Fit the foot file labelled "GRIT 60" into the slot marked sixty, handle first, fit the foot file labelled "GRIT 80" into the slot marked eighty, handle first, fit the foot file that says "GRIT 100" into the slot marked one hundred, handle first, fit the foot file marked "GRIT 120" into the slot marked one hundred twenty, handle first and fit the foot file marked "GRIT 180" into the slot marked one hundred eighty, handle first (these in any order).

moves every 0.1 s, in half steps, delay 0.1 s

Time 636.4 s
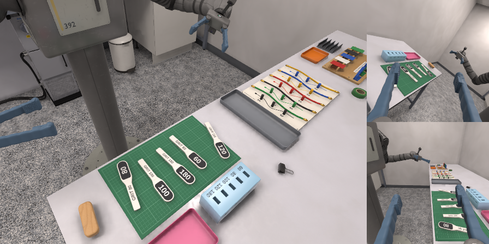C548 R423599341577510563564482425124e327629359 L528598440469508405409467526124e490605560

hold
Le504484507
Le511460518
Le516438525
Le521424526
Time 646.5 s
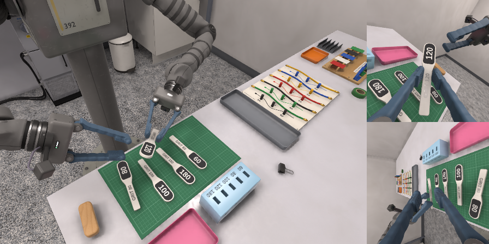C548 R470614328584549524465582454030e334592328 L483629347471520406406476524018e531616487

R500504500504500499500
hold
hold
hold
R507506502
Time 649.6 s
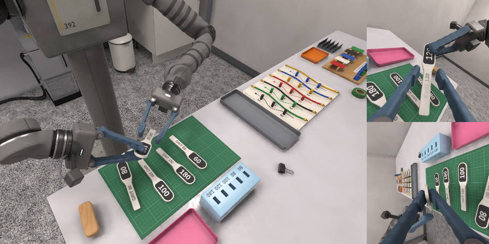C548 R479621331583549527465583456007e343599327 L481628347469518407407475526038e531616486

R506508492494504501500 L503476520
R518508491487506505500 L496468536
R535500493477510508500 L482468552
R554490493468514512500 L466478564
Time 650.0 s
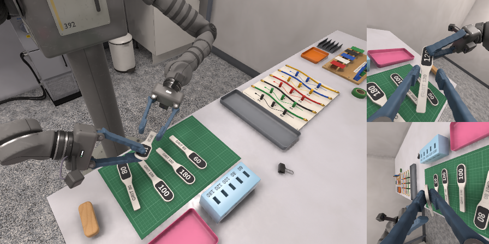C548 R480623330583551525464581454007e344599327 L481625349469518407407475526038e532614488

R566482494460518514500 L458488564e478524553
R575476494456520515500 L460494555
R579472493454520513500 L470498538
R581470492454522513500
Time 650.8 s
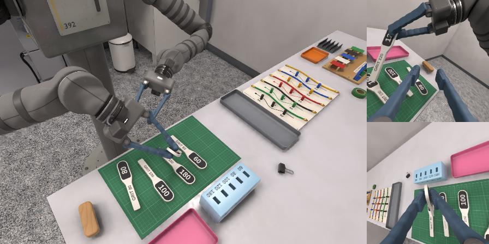C548 R501617328575565485444550434007e372594323 L474622361470518406406476526038e528618498

R577470495452520516500
R577470495454520515500
R577470495454520515500
R577470495454520515500
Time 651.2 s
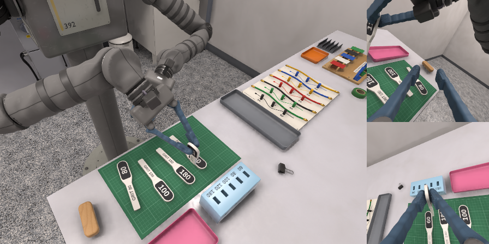C548 R513612327566564461433527431007e393589326 L474622361470518406406476526038e528618498

R578474489458518512500
R575482477464516511500
R571496462473512509500
R567508446
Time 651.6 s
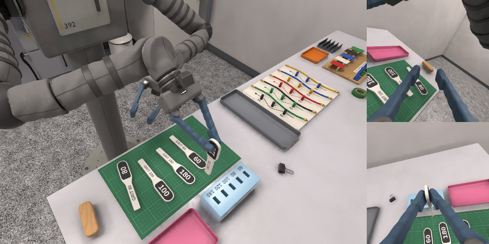C548 R526608325557557441425507434007e412585334 L474622361470518406406476526038e528618498

R558516442
R545518450
R528514464
R516510480
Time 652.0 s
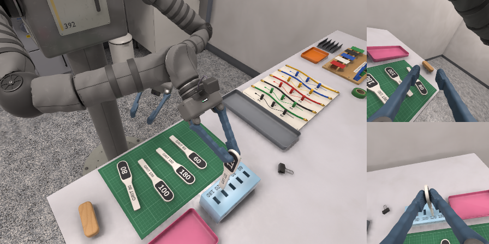C548 R535609317553554435422500437007e420582339 L474622361470518407406476526038e528618498

hold
hold
hold
hold
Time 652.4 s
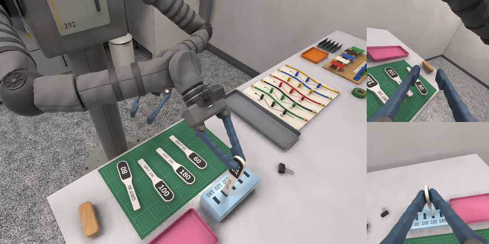C548 R537610315554554435423500436007e421582339 L474622361469518407407475526038e528618498

hold
R500502500
R498506500
R499510502499502502500
R499512502
R500514502
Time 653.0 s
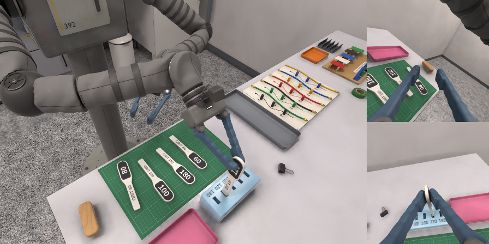C548 R537611315553554435423500437007e421582339 L474622361469518407407476526038e528618498

R500514502500502500500
R500514500
hold
hold
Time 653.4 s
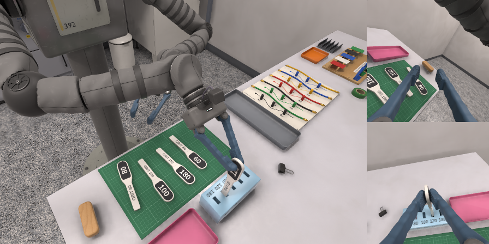C548 R537613315552554434422500437007e422583340 L474622361469518407407475526038e528618498

hold
R500500500
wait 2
R500510500
R500520500
R502538500
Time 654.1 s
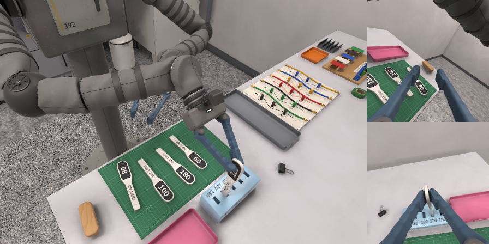C548 R537614315552554434422500437007e422583340 L474622361469518407407475526038e528618498

R502552501
R502558501500498502500
R500554502
R500540500
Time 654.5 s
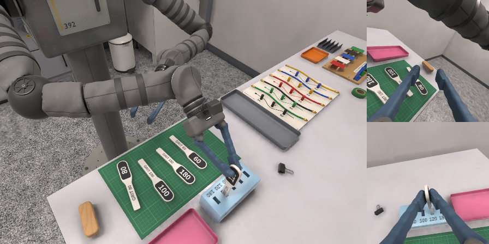C548 R537622315552555435422499437007e422586341 L474622361470518407407476526038e528618498

R500526500
hold
hold
hold
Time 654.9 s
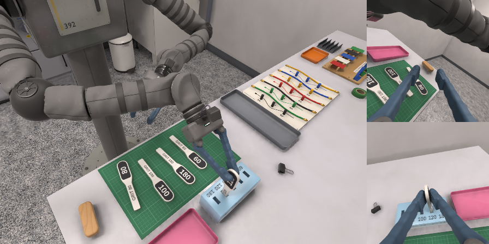C548 R537626315552555435422499437007e421589342 L474622361469518407407475526038e528618498

hold
R500502500
R500504500
hold
hold
R500504500500500500521
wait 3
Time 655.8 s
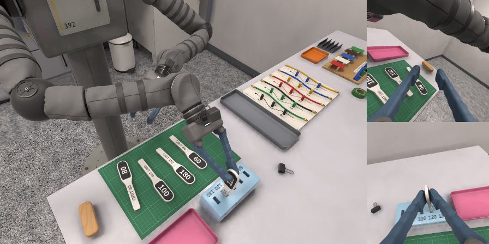C548 R537626315552555435422499437007e421589342 L474622361469518407407476526038e528618498

hold
hold
R498498500
R492494508 L507498504503498503500
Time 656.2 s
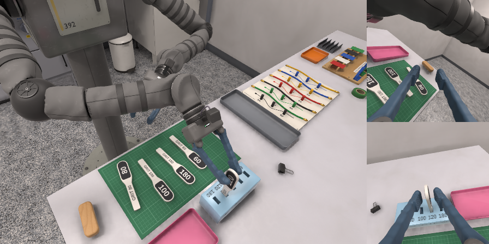C548 R537627315552555435422499437028e421589342 L474622361469518407407475526038e528618498

R484486518 L519496510508498506500
R467478535 L537490518518496514500
R451476545 L555486523526494520500
R433488545502500501500 L569482528531492525500
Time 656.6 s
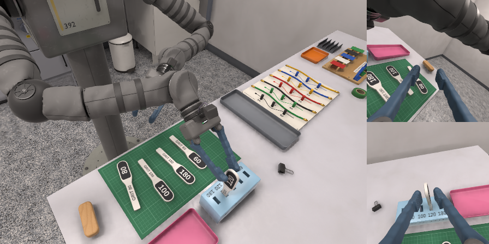C548 R535625318552555435423499437028e420589341 L476622362470520407407472524038e530615499

R420506536502498501500 L576480533536492528500
R410528526503498503500 L580480532536492530500
R403546518505496503500 L581478527539490532500
R401556514505496505500 L581478519539490532500e536400512
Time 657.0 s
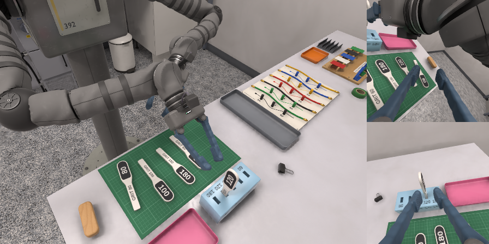C548 R524625324553556436423499436028e412593336 L487619367470532410412455514038e539600502

R403564516505496505500 L580476507539490532500
R416568529505496505500 L580476497539492532500
R431570546505496505500 L579476487537492532500
R448572564505494505500 L578476483537492532500
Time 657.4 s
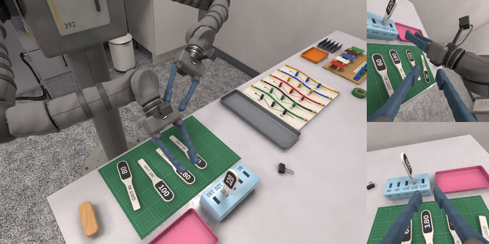C548 R509634327553558439425500434028e399599332 L500616369468545416420440498038e544585503

R460574578505494505500 L576476481537492532500
R467574582505494505500 L573476480536492530500
R473570581505494505500 L567476481534492529500
R477558567505496505500 L556480484529492524500
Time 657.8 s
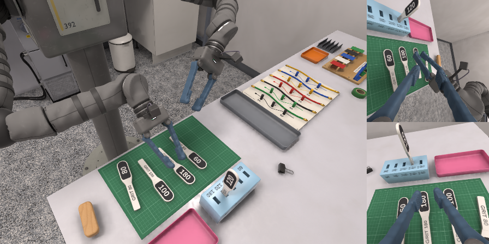C548 R502645337554561442427500432028e394606334 L512613366463555425432429482038e546580498

R484542551505496503500 L541484490521494518500
R489524531 L525490494
L514496497507498504500
L506498499
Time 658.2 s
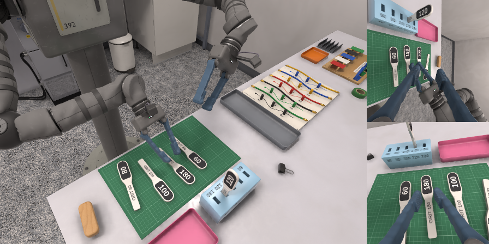C548 R499653347554564445428500430028e394611337 L520610364459560431441425470038e547577492

R500502502
hold
hold
R500508500500500500510
R500516500
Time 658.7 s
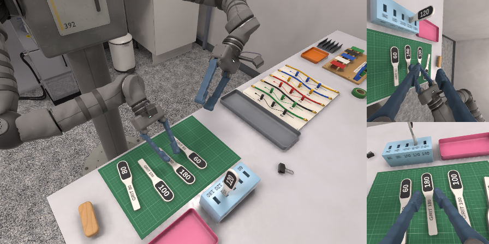C548 R499653347554564445429500430028e393612338 L520610364459561432441425469038e547576491

R500532500
R500540502
R500542502
R500536502500500502500
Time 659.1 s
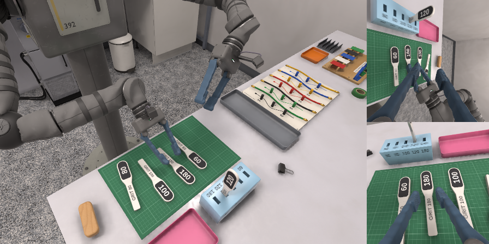C548 R499657347554564445429500430038e393613338 L520610364459561432441425469038e547576492

R500526500
R500516500
hold
R500504500
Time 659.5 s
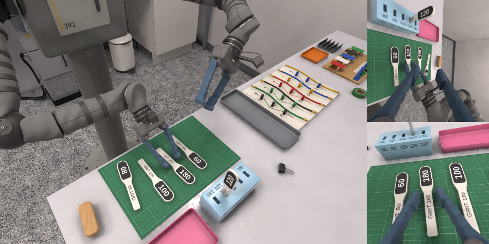C548 R499662348553564445429500430038e393614339 L520610364459561432441425469038e547576492

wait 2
R500504500500500500490 L500500500500500500492
R500504500500500500490
R500504500500500500490
hold
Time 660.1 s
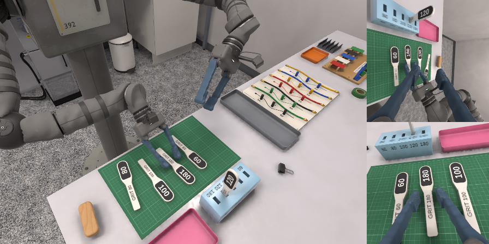C548 R499662348554564445429500430037e393614339 L520610364459561432441425469032e547576492

hold
R500504498500500500469
hold
hold
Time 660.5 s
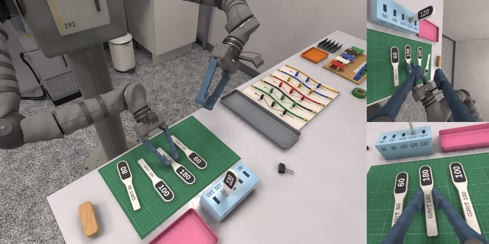C548 R499662348554564445429500430019e393614339 L520609364459561432441425469030e547576492

R500496498 L500502498500502502500
R500484498 L497504495501504504500
R498466500501498498500 L495508489501506506500
R496444501502494493500e486476477 L491514482502508510500
R491432504504488484500e465468465 L488518476503512514500
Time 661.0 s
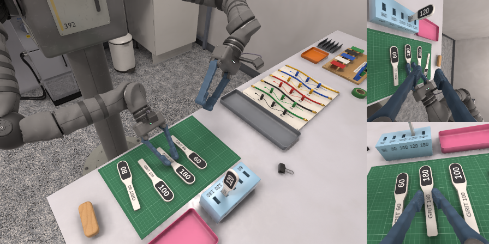C548 R499660348554564445429500430019e393614339 L520610363457560433442425469030e547577490

R485426506508482475500 L485520473504514517500
R482426509511476469500 L483520471502516518500
R478426510511470462500 L483522471502516518500
R476428512511468460500 L483524471502516518500
